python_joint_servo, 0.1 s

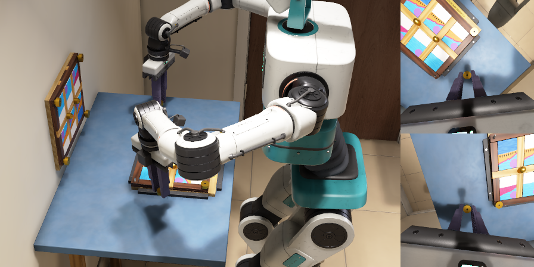R joints 79 47 -86 102 -99 87 -106, 464 -220 73, 1 -1 -100, 32 95 -1, 24. L joints 98 48 -112 113 -85 71 -67, 395 192 71, -8 -7 -99, -78 63 1, 24. Torso joints 309. Base. Camera 174 1424 1207, 8 -79 -60, -99 -11 1
right.servo_j([1.370, 0.812, -1.505, 1.775, -1.735, 1.522, -1.853])
right.gripper.move(0.024)
left.servo_j([1.708, 0.838, -1.956, 1.965, -1.486, 1.244, -1.169])
left.gripper.move(0.024)
torso.move(0.309)
base.move(0.000, 0.000, 0.000)

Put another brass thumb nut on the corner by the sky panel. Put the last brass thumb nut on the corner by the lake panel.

right.servo_j([1.366, 0.816, -1.531, 1.957, -1.737, 1.528, -2.058])
right.gripper.move(0.013)
left.servo_j([1.674, 0.682, -1.933, 1.793, -1.478, 1.196, -0.806])
left.gripper.move(0.013)
torso.move(0.311)
